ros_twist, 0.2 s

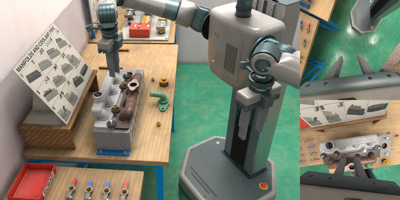R 564 -188 269, 0 0 -100, -79 -61 0, 28. L 354 403 289, 0 0 -100, -100 2 0, 58. Base. Camera 955 901 970, -36 -71 -60, -88 48 -4

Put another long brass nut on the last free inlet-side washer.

right_twist: {linear: {x: -0.119, y: -0.211, z: -0.070}, angular: {x: -0.03, y: 0.00, z: 1.39}}
right_gripper: {position: 0.040}
left_twist: {linear: {x: 0.000, y: 0.000, z: 0.000}, angular: {x: 0.00, y: 0.00, z: 0.00}}
left_gripper: {position: 0.058}
cmd_vel: {linear: {x: 0.000, y: 0.000}, angular: {z: 0.00}}
